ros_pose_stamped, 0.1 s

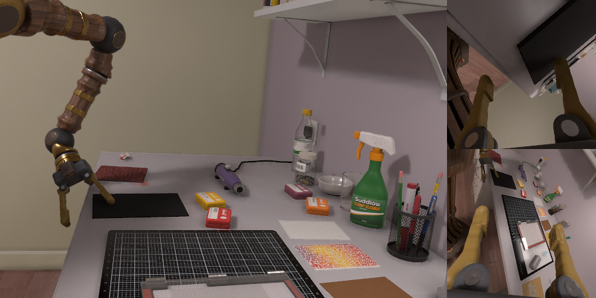R 377 -102 387, -9 91 -40, 89 26 38, 100. L 121 418 -9, 73 -21 -65, 61 63 48, 100. Camera 918 -314 392, -50 84 -21, 85 52 8
right_pose: {position: {x: 0.3769, y: -0.1018, z: 0.3874}, orientation: {x: -0.418, y: -0.726, z: -0.445, w: 0.317}}
right_gripper: {position: 0.1000}
left_pose: {position: {x: 0.1214, y: 0.4183, z: -0.0093}, orientation: {x: 0.419, y: 0.806, z: 0.083, w: 0.410}}
left_gripper: {position: 0.1000}

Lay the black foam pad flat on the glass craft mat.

right_pose: {position: {x: 0.3768, y: -0.1017, z: 0.3876}, orientation: {x: -0.418, y: -0.726, z: -0.445, w: 0.316}}
left_pose: {position: {x: 0.0952, y: 0.3911, z: -0.0113}, orientation: {x: 0.418, y: 0.808, z: 0.078, w: 0.407}}
